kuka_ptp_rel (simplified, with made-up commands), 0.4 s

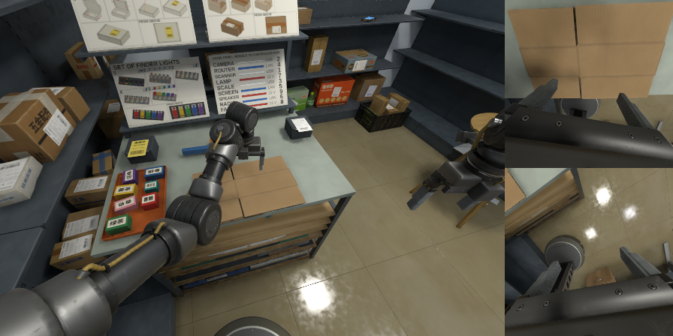R joints -24 136 5 128 -44 18 148, 386 -438 297, 0 0 -100, 0 -100 0, 110. L joints 49 -19 -6 62 -19 -115 36, 633 26 167, 0 0 -100, 0 -100 0, 110. Torso joints 821. Base. Head 0 47. Camera 130 -1 697, 68 0 -73, -1 -100 0

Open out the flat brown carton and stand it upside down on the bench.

R: PTP_REL {A1 8.11, A2 -9.81, A3 -6.84, A4 5.61, A5 0.72, A6 -9.52, A7 -4.00}
L: PTP_REL {A1 -4.05, A2 2.01, A3 -6.75, A4 7.20, A5 -1.43, A6 4.06, A7 3.71}
L: GRIP(107.0)
SET_base({forward -0.1, left 0.0, turn_left -0.05})
